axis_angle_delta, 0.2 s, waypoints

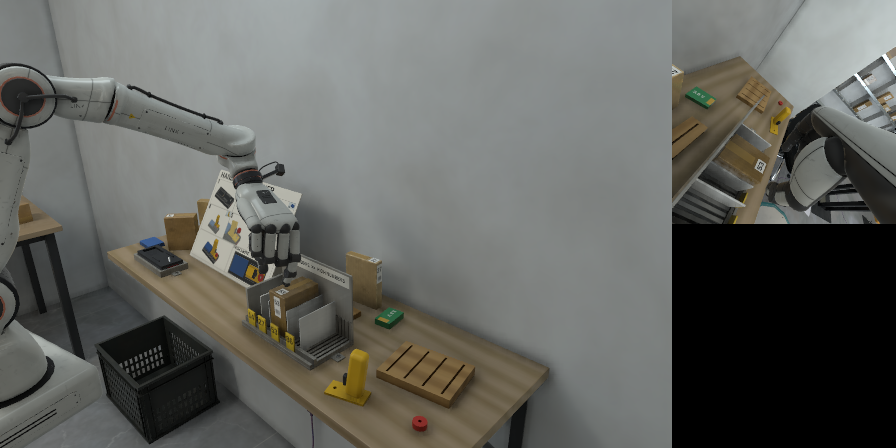R 506 -297 181, -14 2 -99, -27 -96 2, 41, tips 21 23 177, 21 109 178, 9 61 105, -14 57 94, -30 55 85. Base. Camera -225 -935 643, 79 51 -35, 54 -84 -3

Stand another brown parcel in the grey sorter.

position: -0.1 -0.1 0.0; gripper: 4.0; thumb: 0.0 0.0 0.0; index: 0.0 0.0 0.0; middle: 0.0 0.1 -0.1; ring: 0.0 0.0 -0.1; little: 0.0 0.0 0.0
base: 0.5 1.2 0.0
